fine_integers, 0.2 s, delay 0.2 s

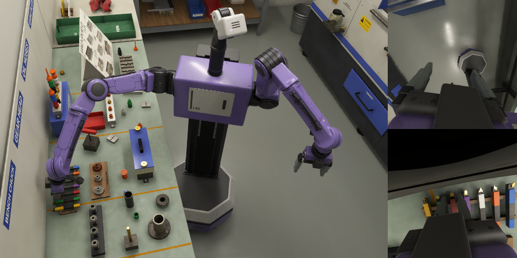R 551 -597 28, 9 -24 -97, -93 -36 0, 26. L 380 430 246, 0 0 -100, 0 -100 0, 94. Base. Camera 1184 14 1351, -64 -5 -76, -14 99 6
55111,-59693,2813,24526,-16818,3183,2583,38003,42992,24569,-31414,4,3,9400,0,0,0

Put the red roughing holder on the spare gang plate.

55133,-59652,3647,24523,-16818,3184,0,38011,43020,24555,-31417,3,1,9400,4,0,-4
